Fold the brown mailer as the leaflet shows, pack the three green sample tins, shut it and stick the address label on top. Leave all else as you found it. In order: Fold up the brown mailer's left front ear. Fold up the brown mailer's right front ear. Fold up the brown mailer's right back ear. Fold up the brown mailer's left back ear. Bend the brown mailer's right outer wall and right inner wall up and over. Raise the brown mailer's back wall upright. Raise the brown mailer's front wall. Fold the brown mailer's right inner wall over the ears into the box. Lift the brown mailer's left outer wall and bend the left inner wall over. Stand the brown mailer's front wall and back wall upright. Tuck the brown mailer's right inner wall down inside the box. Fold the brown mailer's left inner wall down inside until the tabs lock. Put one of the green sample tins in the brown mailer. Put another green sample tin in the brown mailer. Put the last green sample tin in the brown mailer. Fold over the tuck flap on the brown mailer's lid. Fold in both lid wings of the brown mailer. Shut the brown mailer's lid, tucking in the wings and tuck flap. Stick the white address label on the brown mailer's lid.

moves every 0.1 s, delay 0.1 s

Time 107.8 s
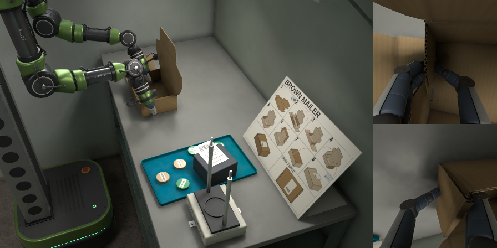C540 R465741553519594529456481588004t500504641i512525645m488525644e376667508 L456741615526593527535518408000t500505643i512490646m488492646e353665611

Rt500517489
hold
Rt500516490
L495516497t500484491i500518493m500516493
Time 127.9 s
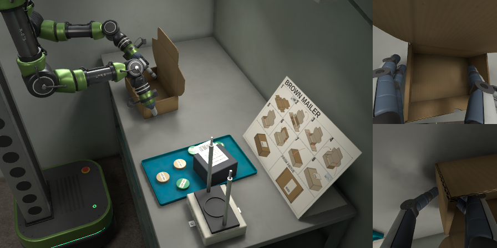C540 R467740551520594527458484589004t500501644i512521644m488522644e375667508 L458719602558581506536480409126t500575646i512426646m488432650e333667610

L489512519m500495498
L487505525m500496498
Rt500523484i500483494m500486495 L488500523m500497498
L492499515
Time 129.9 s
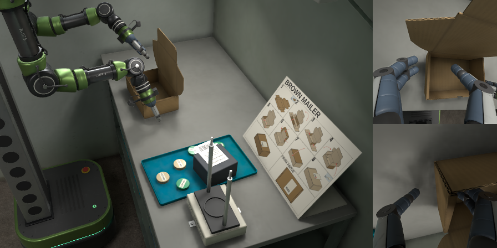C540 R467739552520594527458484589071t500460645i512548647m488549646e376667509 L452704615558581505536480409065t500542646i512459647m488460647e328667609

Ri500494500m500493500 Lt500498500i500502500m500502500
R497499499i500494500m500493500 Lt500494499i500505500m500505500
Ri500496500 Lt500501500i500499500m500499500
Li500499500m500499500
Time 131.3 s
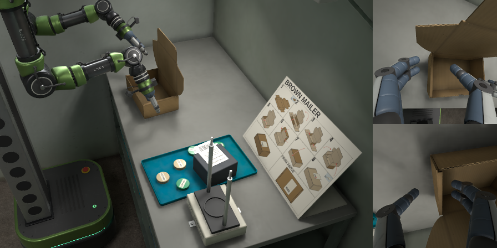C540 R466726552521594527459484590064t500459645i512540647m488541646e374667507 L450701618559581505536480409060t500539645i512462646m488462647e327667608

R500484474504529497500 L492488512498499501500
R502487468506538498500 L492487512497499501500
R506492467509543500500 L492487513495498501500
R509497470511544501500 L493487513492497501500
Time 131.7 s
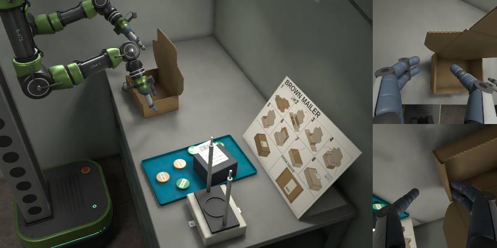C540 R467719544531592523486481597064t500459645i512540647m488541646e372667506 L447697623558581504537478410060t500539645i512462646m488462647e327667608

R512502473514544502500 L494487512490496501500
R514505476515544503500 L495488512489496502500
R516507479517543504500 L495490511489496502500
R517509480518543505500 L495491510488496502500
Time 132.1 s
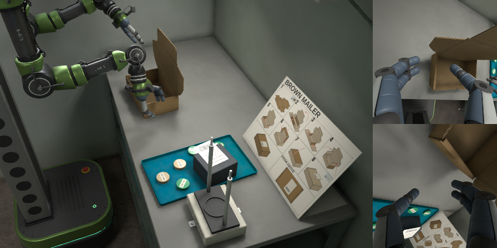C540 R471719535540590518536466587064t500459645i512540647m488541646e375667508 L445692627557582498541469414060t500539645i512462646m488462647e329667608

R518510481520542505500 L496491508488496502500
R518510482520542505500 L496491508488496502500
R518510482520542506500 L496492508489495502500
R518508483519542506500 L496493508489495502500
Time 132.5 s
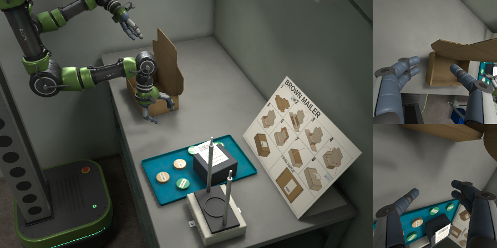C540 R477723528544588517574454549064t500459645i512540647m488541646e381667509 L444689630555583489546459421060t500539645i512462646m488462647e331667609

R517506483518542507500 L497493507488496502500
R517504483517542508500 L497493506488496502500
R516501483516543510500 L497493507488496502500
R515499483515543511500 L497493507489495502500
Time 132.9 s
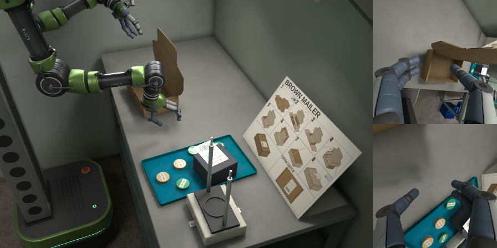C540 R484726523545588514590456496064t500459645i512540647m488541646e388666508 L443687632554582480551449430060t500539645i512462646m488462647e333667610

R514497483514544511500 L497493507488495502500
R514496483513544510500 L497494506488496502500
R514496483512544510500 L497494506488496502500
R514497484511544510500 L498494506489496502500
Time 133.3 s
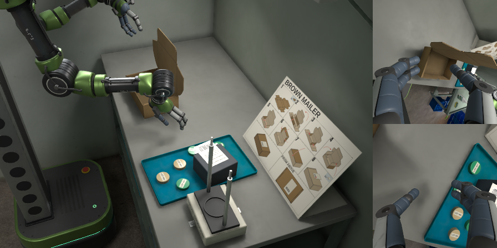C540 R489725517538592507578472444064t500459645i512540647m488541646e395665506 L442685634553580471556442441060t500539645i512462646m488462647e334667611

R514498484510545509500 L498494506489495502500
R514499485509545509500 L498494506488495502500
R514501485508545508500 L497494506488495502500
R514501485507545508500 L497494506488496501500
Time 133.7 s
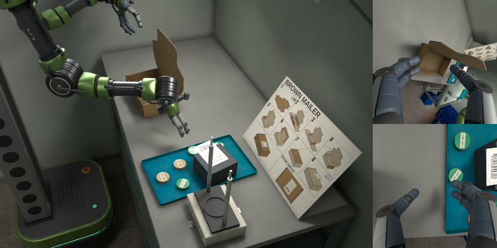C540 R494725511530596501541488409064t500459645i512540647m488541646e399664504 L442683636553577463560436453060t500539645i512462646m488462647e335667612

R513502486507546508500 L497494506489496501500
R514502486507546507500 L497495506489496502500
R514503486506546507500 L497495506489495502500
R514504485506546507500 L497495506488495502500
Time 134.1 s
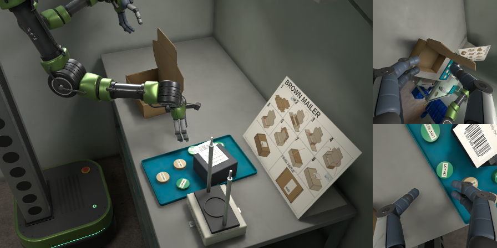C540 R499726506519598495488498401064t500459645i512540647m488541646e401663503 L441681638553572456564431465060t500539645i512462646m488462647e336667613

R514504485506545507500 L497494506488495502500
R514505485506545507500 L497494506488495502500
R514504486506546507500 L497494506489495502500
R514504487506543506500 L498495505489496501500
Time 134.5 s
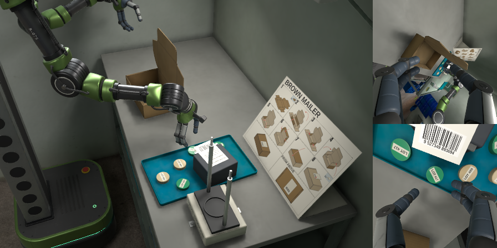C540 R504728501507600496439501421064t500459645i512540647m488541646e404662502 L440679640554567449567429479060t500539645i512462646m488462647e336667613

R509503491504531504500 L498496504493497501500
hold
hold
R499499500
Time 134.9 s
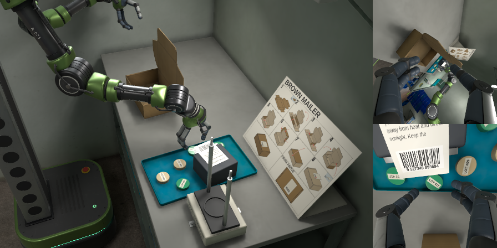C540 R508729497500600500413500451064t500459645i512540647m488541646e408661502 L440678642556562445569428489060t500539645i512462646m488462647e336667614

R499499500
hold
R499505500t500505500i500495500m500495500
R500516501
R500524501t500505500i500495500m500495500
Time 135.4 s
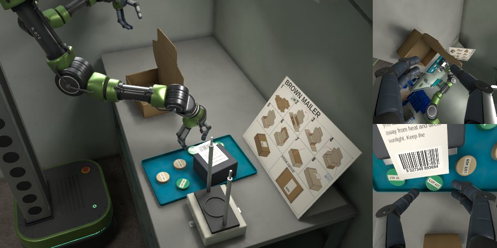C540 R508729497500600500412500452063t500460645i512540647m488540646e408661502 L440678642556562445569429489060t500539645i512462646m488462647e336667613

R500525501t500505500i500495500m500495500
R499522501t500505500i500495500m500495500
R499519501t500505500i500495500m500495500
R499514500t500505500i500495500m500495500
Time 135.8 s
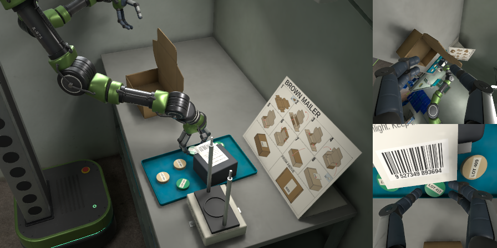C540 R508738498499600500412499452050t500466645i512533647m488534647e410660502 L440678642556562445569429489060t500539645i512462646m488462647e336667613

R499508500t500505500i500495500m500495500
Rt500505500i500495500m500495500
Rt500499500i500495500m500499500
Rt500504499i500497499m500497499
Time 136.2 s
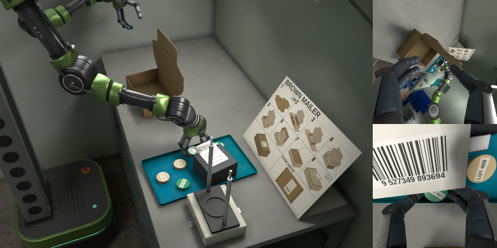C540 R508741498500600500412500452041t500471646i512528647m488530647e411659501 L440678642556562445569428489060t500539645i512462646m488462647e336667613

Rt500513496i500491497m500490497
R499497500t500522493i500486496m500485496
R499483500t500522492i500484495m500484496
R498465501m500483496
R497451502
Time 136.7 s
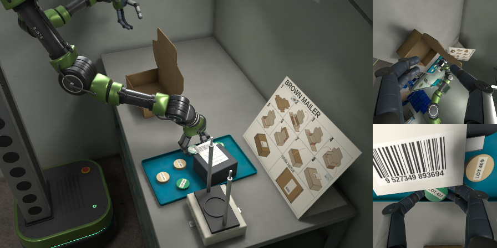C540 R508739498500600500412500452038t500473644i512527646m488529646e411660501 L440678642556562445569429489060t500539645i512462646m488462647e336667613

R496447503
R494453507500499500500i500483495
R491463512500497500500
R485475521500493500500
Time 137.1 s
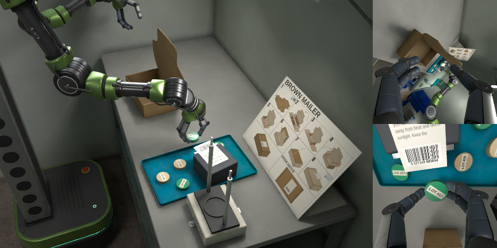C540 R507722499500600500413500451038t500473644i512528646m488529646e406661502 L440678642556562445569428489060t500539645i512462646m488462647e336667613

R479484531500490500500
R472491542500487501500
R467496549500484501500
R464498553501483500500
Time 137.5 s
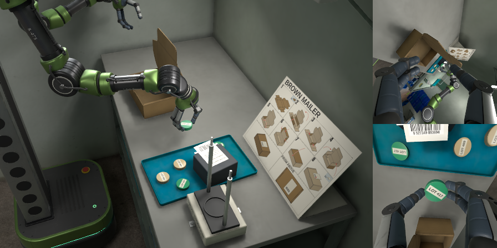C540 R500717510500600499419500441038t500473644i512528646m488529646e400663505 L440678642556562445569429489060t500539645i512462646m488462647e336667613

R462498555501482500500
R462499556501482500500
R462499556500482500500
R463500557500484500500
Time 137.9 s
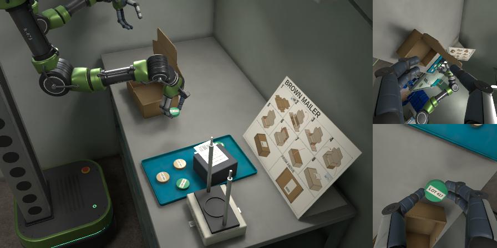C540 R487717529500600499434500425038t500473644i512528646m488529646e390666508 L440678642556562445569429489060t500539645i512462646m488462647e336667613

R465500557501486501500
R467501559501489501500
R468502559501491501500
R470503561
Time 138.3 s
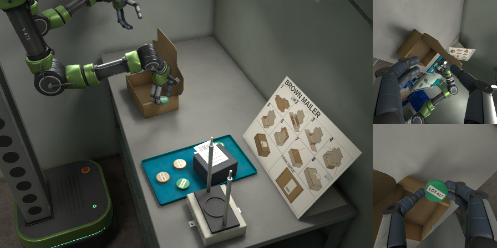C540 R475717550500600499446499416038t500473644i512528646m488529646e384667510 L440678642556562445569429489060t500539645i512462646m488462647e336667614

R472505561501497500500
R473506562
R473506562
R474506562
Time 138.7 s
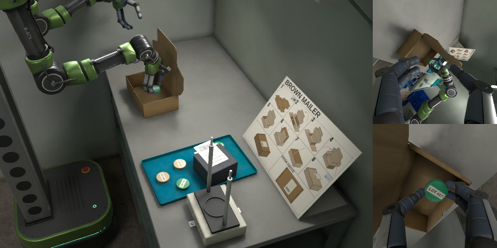C540 R466719571500600499450499414038t500473644i512528646m488529646e382667512 L440678642556562445569429489060t500539645i512462646m488462647e336667614

R474507560
R477510552
R481515543
R486523530
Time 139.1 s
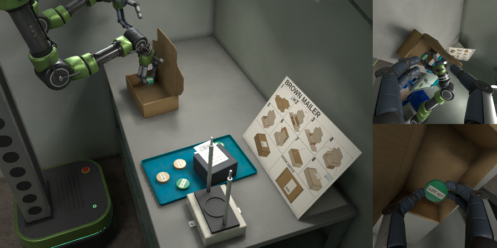C540 R458722591500600499450499414038t500473644i512528646m488529646e385666517 L440678642556562445569429489060t500539645i512462646m488462647e336667614

R491530520t500519494m500482495
R495535511
R497537505
R498532502
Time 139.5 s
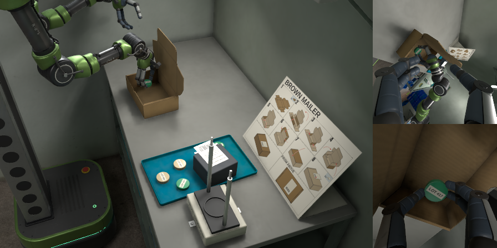C540 R455733598500600500450499414038t500473644i512528646m488529646e387665521 L440678642556562445569428489060t500539645i512462646m488462647e336667614

R498525500
R499514500
hold
R499501499
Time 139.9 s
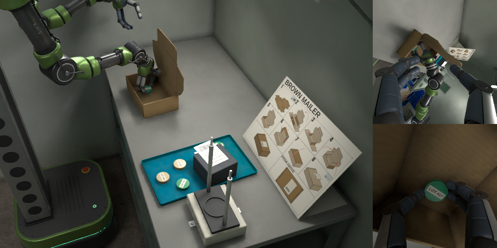C540 R455741598500600500450500414038t500473644i512528646m488529646e388665522 L440678642556562445569428489060t500539645i512462646m488462647e336667613

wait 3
R500500499t500515496i500487497m500486497
R500501499t500505499i500495499m500495499
R500499499t500499500i500501500m500501500
R499495499t500498500i500502500m500502500
